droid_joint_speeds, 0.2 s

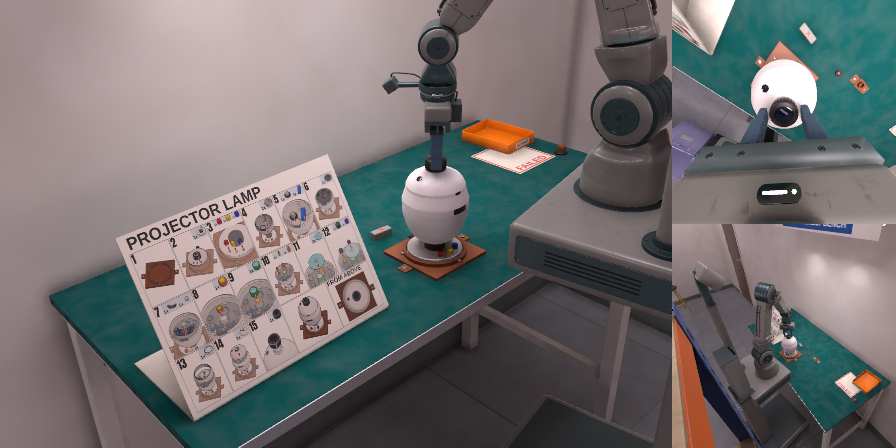R joints 2 12 26 135 -9 35 -3, 375 125 217, 1 0 -100, 55 -83 0, 47. Torso joints 589. Base. Camera -319 1230 790, 58 -66 -48, -77 -63 -5

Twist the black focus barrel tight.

[0.32, 0.02, 0.36, 0.02, -0.18, 0.01, -1.97, 0.57, 0.000, 0.000, 0.000, 0.00]
